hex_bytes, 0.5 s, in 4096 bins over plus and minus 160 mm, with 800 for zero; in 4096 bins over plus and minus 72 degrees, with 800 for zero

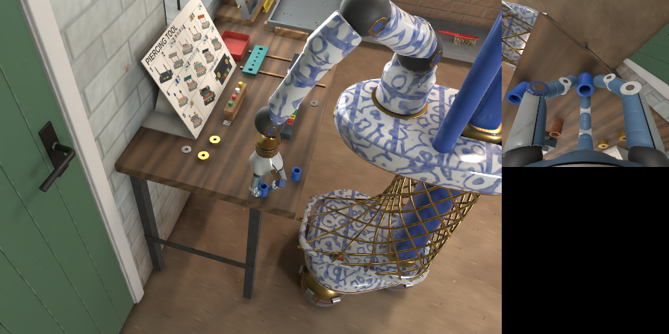R 81 952 757, 1 100 -1, -99 1 12, 29, tips 0 -23 147, 20 12 146, -19 11 147. Base. Camera 1745, 4 75 66, 100 -5 0

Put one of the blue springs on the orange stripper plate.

7F57FF801800800800F298008547E77AB7C77DF8657C87D5800800800
